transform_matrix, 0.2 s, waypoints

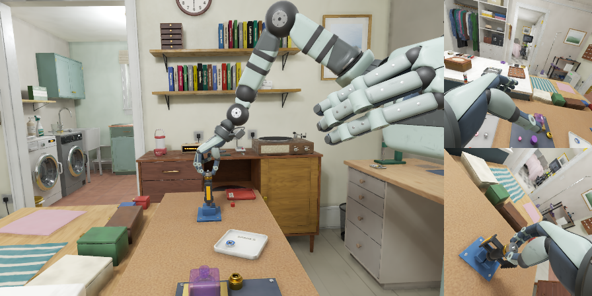R 499 -380 142, 1 1 -100, 99 -11 1, 18, tips 13 23 104, 20 52 106, 5 54 104, -8 34 49. L 418 220 331, 29 -83 -48, -95 -30 -4, 81, tips 13 10 103, 18 -89 104, 3 -89 105, -11 -90 102. Base. Camera 593 450 338, -17 -98 -14, -99 17 -2
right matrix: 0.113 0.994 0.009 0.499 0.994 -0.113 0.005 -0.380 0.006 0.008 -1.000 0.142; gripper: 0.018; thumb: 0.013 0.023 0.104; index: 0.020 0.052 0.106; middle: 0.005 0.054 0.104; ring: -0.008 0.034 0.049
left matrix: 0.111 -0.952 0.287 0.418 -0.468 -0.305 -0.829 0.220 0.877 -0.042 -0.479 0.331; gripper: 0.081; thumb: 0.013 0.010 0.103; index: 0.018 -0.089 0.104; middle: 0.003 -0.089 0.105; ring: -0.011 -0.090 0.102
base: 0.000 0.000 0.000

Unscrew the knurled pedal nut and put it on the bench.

right matrix: -0.342 0.940 0.005 0.500 0.940 0.342 0.008 -0.380 0.006 0.007 -1.000 0.144; gripper: 0.003; thumb: 0.014 0.036 0.100; index: 0.019 0.046 0.103; middle: 0.005 0.050 0.102; ring: -0.008 0.035 0.048
left matrix: 0.111 -0.951 0.287 0.418 -0.469 -0.305 -0.829 0.220 0.876 -0.043 -0.480 0.331
